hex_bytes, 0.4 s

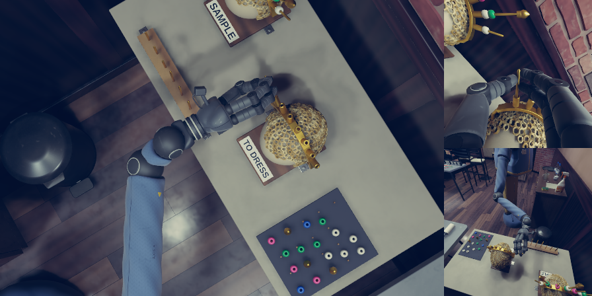R 86 1298 270, 86 0 51, 31 -79 -53, 1, tips 0 -12 177, 15 12 178, -15 11 178. Base. Camera 1520, -1 100 9, 100 1 0

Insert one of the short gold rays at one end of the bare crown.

800800800800800800F7880077B82B80086882380087581D800800800
